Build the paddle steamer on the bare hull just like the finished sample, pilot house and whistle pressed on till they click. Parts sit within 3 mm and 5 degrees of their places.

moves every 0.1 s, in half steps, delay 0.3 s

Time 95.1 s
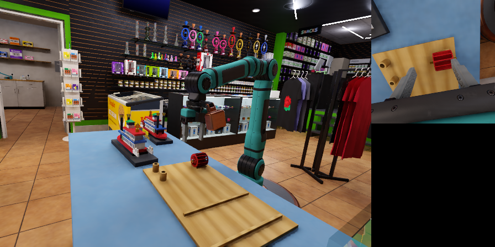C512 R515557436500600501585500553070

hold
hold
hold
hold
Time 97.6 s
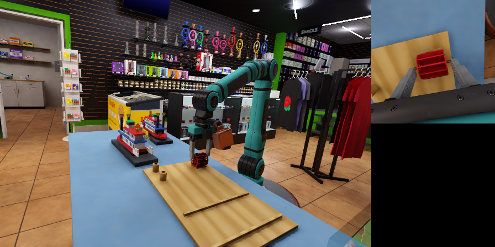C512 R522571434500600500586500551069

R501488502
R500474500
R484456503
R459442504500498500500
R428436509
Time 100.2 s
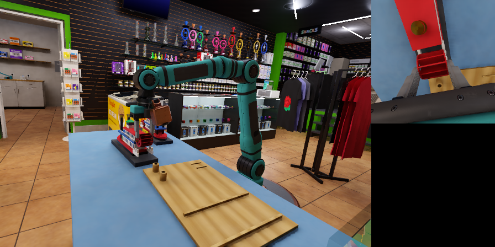C512 R462556439501600500580499560053

R502528499
R502534499
R502536499
R502534501
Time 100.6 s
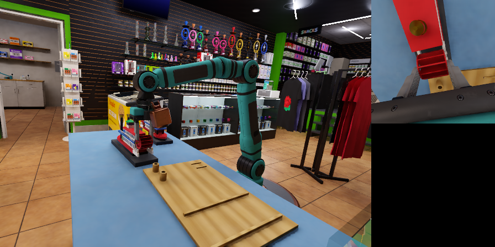C512 R462558439501600500580499560053

R502528501
R502522501
R501516502
hold
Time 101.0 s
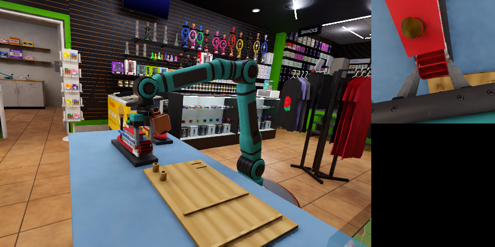C512 R462565439501600500580499560053

hold
hold
R502500499501500502517
hold
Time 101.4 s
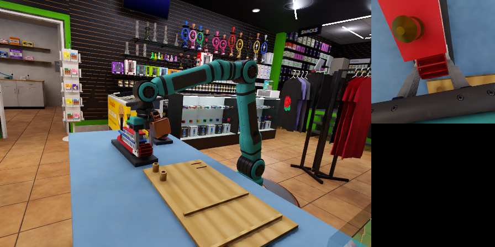C512 R462567439501600500580500560053

hold
R502498501500500500500
R502494501
R502476501
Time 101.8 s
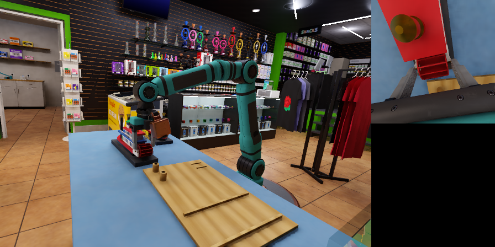C512 R462567439500600500580500560070

R502452501
R502418501
R500390500
R502372499
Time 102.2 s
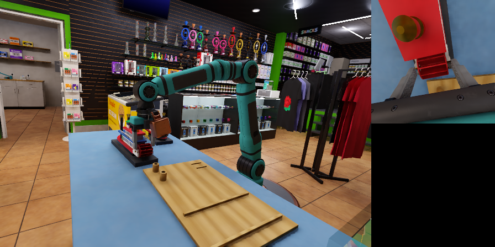C512 R462566439500600500580500560070

R502366499
R502382501
R502406501
R502442501
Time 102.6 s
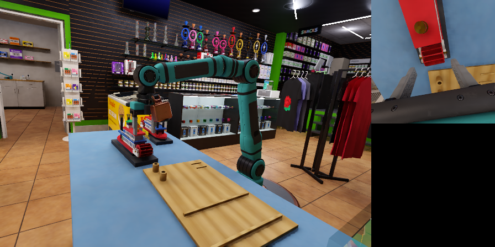C512 R462550439500600500580500560070

hold
R502488501
hold
hold
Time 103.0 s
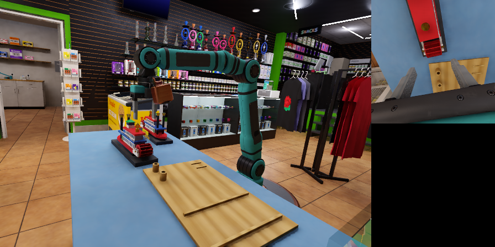C512 R462536439500600500580500560070

hold
hold
hold
hold
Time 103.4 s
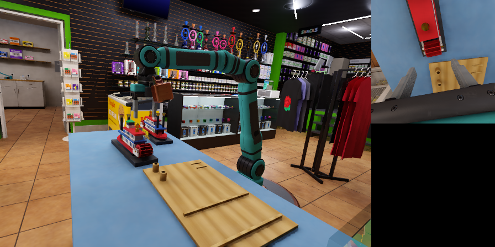C512 R462535439500600500580500560070

hold
hold
hold
hold
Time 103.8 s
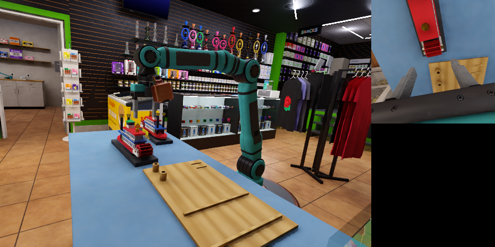C512 R462535439500600500580500560070

hold
hold
hold
hold
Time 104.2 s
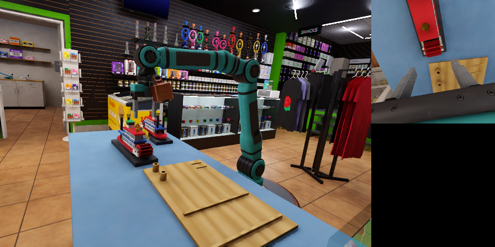C512 R462535439500600500580500560070

done
